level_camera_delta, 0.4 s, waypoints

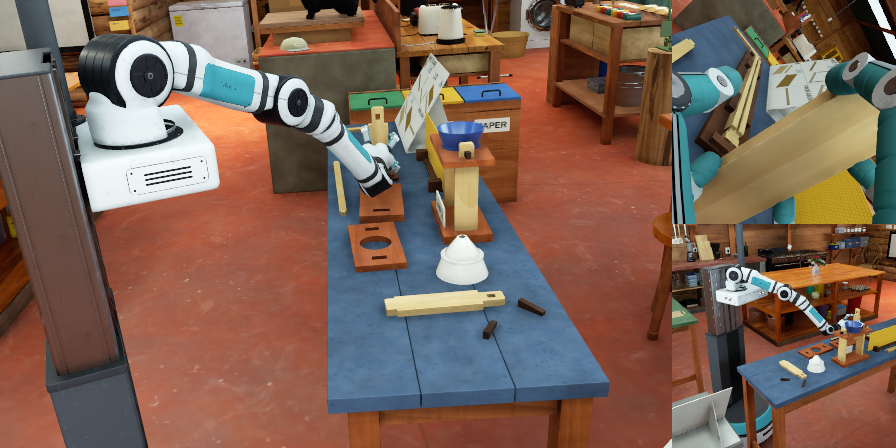R 70 568 1797, 4 0 100, 100 0 -4, 99, tips 0 -57 147, 54 -19 147, 34 47 147, -34 47 146, -54 -19 147. Base. Camera 713, -3 40 91, 100 7 0

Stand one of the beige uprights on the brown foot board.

R500504500500500500486t500500500i489523496m492474495r511473494l509522497 B500500500
